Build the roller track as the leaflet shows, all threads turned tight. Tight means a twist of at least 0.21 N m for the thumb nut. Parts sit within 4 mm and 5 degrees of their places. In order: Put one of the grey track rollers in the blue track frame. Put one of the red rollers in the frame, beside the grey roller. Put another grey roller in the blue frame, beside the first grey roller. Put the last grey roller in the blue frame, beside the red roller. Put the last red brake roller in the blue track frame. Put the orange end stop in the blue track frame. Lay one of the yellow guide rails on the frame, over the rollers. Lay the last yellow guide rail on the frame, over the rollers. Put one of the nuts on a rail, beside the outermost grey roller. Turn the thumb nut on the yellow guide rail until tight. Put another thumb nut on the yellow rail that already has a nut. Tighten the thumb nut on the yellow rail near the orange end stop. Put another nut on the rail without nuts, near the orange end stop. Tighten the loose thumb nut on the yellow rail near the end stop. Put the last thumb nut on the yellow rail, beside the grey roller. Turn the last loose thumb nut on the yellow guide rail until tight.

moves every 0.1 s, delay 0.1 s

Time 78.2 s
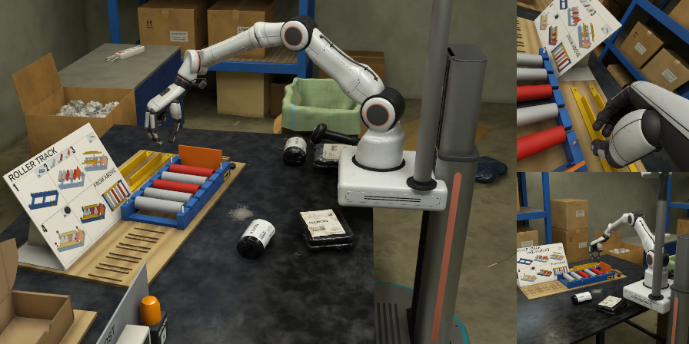C525 R417714766501600495406500465014t521549676i534584678m508584678r486557593l469556585e534615745

R470511501504526503500
R473510501503523503500
R474509501503522503500
R474510501503520504500
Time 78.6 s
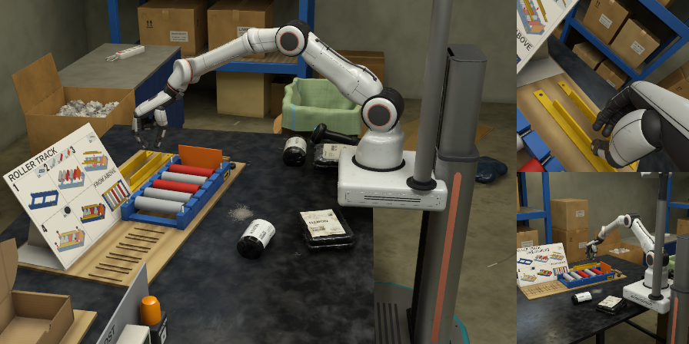C525 R404719767499600498400499501014t521549676i534584678m508584678r486557593l469556585e530618740

R474511501503518504500
R475512501503516504500
R473514500503510505500
R475515501503504505500
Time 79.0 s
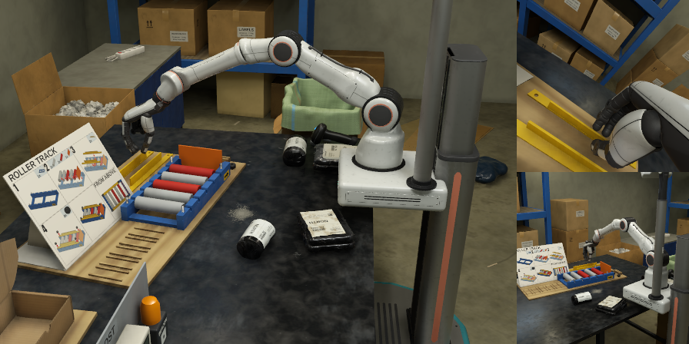C525 R392723767494600501404494527014t521549676i534584678m508584678r486557593l469556585e524625737

R483514501502501504500
R492510501
R498505500501500502500
hold
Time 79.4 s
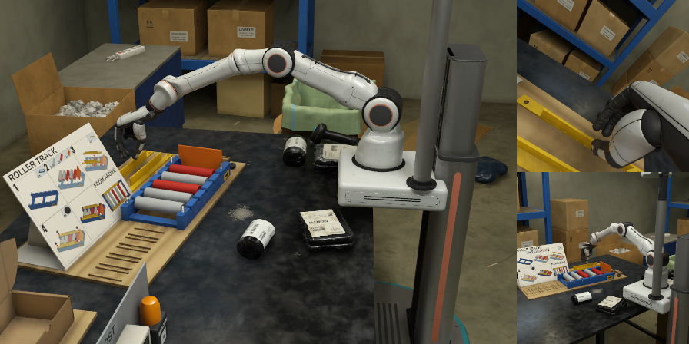C525 R385729768490599503405490528014t521549676i534584678m508584678r486557593l469556585e520634736

hold
hold
R501504499
R500509497
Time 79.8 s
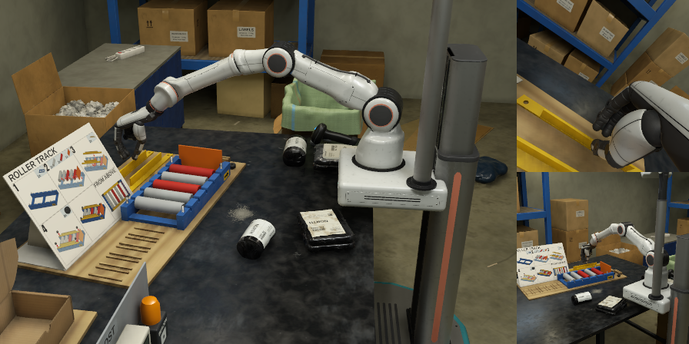C525 R385729768489599504405489528014t521549676i534584678m508584678r486557593l469556585e520634736

R500515497500501500500
R501517499
R501514500
R501507500
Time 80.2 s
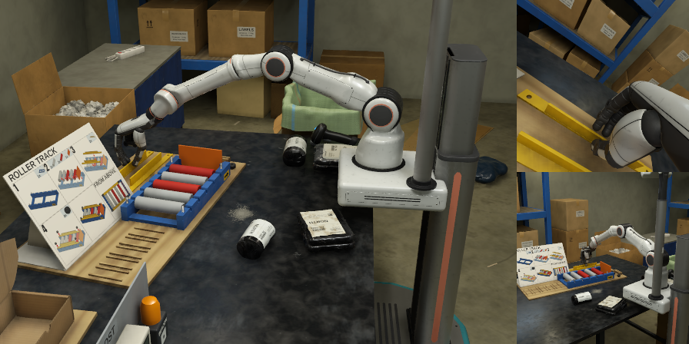C525 R385736767490599503405489529014t521549676i534584678m508584678r486557593l469556585e518637736

R501502500
hold
hold
R501499500t500502501i500497500m501497500
Rt500504501i500495500m501494500
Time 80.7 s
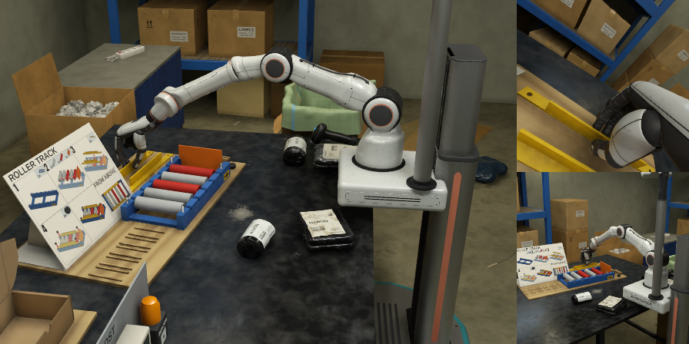C525 R385737767489599504405489529014t521549676i534584678m508584678r486557593l469556585e518638736

Rt500505500i500495500
Rt500506500i500495500m500494500
Rt500506500i500495500m500499500
Rt500501500i500499500m499498499
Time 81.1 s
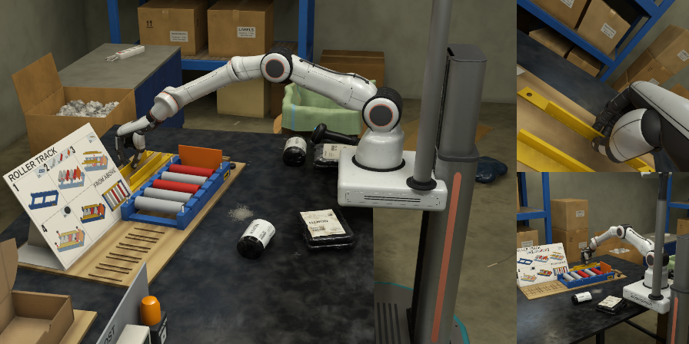C525 R385737767489599504405489529003t521554677i534578678m509578679r486557593l469556585e518638736

Rt501508497i498496498m499495497r500500499l501500498
Rt502516493i497492496m499490495r500500496l501500496
R501498500t502522491i497489495m499488494r500500496
R501493500i498490496m499489495r500500496l501501496
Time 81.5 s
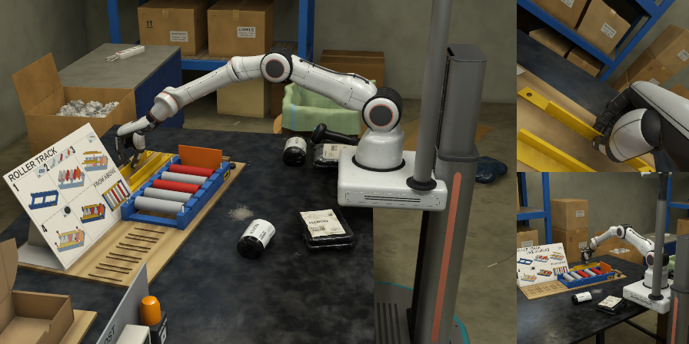C525 R385737767489599504405489529000t521556676i533577678m509577678r486557591l470556582e518638736

R501486500r500500496l501501496
R503474499r500501496
R509464498r500501496l500501497
R519459495r500501496l500501497
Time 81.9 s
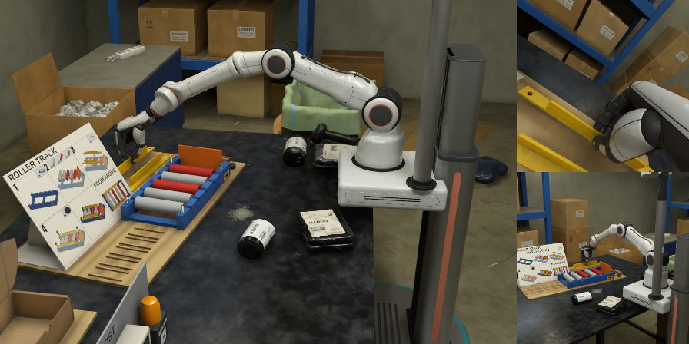C525 R386730767489599504405488529000t521556676i533577678m509577678r486557586l470557578e519635736

R530462493
R540470490499500499500r499501497l500501497
R546478488499500498500
R548486485r499502498l500501498
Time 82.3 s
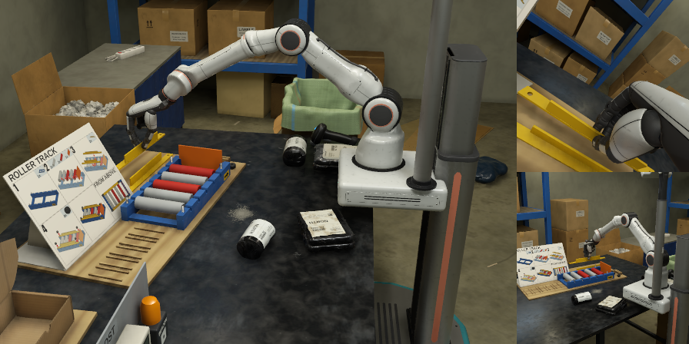C525 R399716763488599503405488529000t521556676i533577678m509577678r486558582l469558574e530615733

R546489481499500497500
R539490471
R528489462499499497500r500502499
R514490453
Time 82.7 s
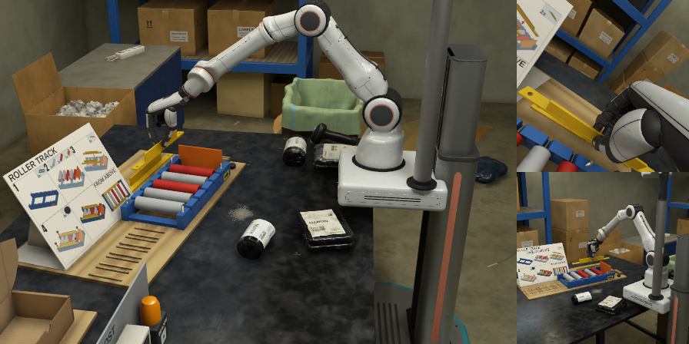C525 R417711753490599503405489529000t521556676i533577678m508577678r486560580l469559573e543600728

R501490450500500497500
R493491449
R489492452499500498500
R490500458
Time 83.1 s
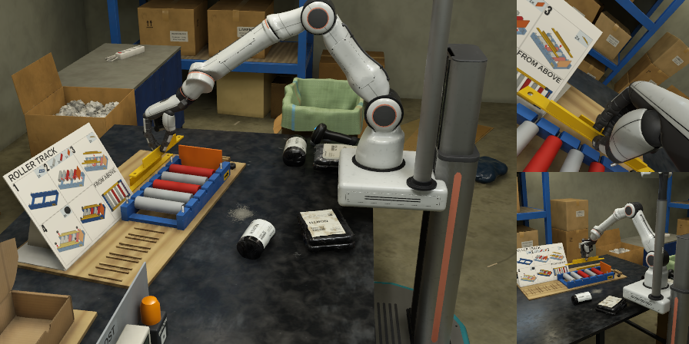C525 R417707732492600503405492529000t521556676i533577678m508577678r486561580l469559572e546596720

R492508466
R495517477
R498521489
R500517497
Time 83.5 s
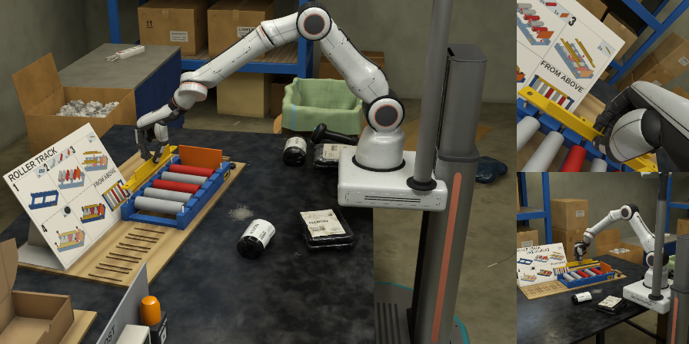C525 R414713719494600502405493529000t521556676i533577678m508577678r486561580l469559572e542599714

R501509500500500500500
R501503501
hold
hold
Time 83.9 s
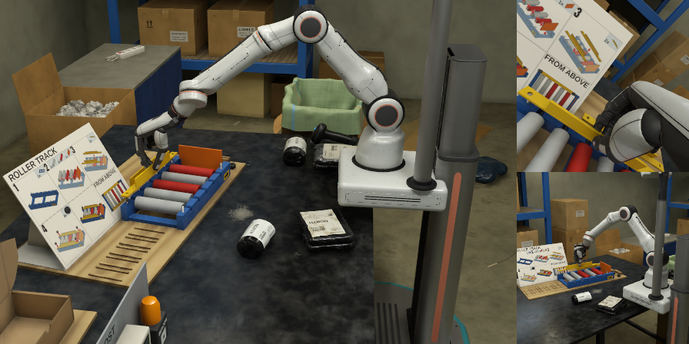C525 R414717719494600502405494529000t521556676i533577678m508577678r486561580l469559572e540601714

hold
hold
hold
R502498501t501521492
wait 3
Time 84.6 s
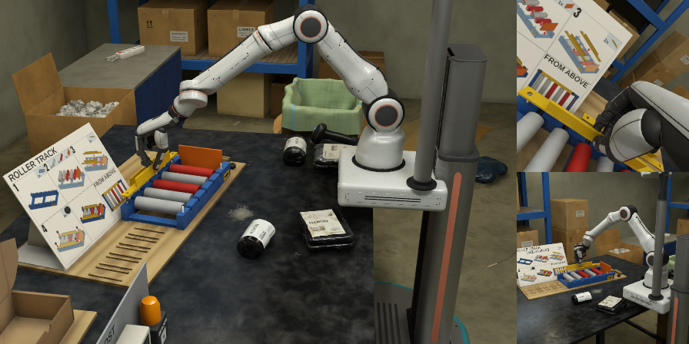C525 R414717719494600502405494529000t521556676i533577678m508577678r486561580l469559572e540601714

R501499501
R499500501500499500500
R498502501
R498503501
R499503501
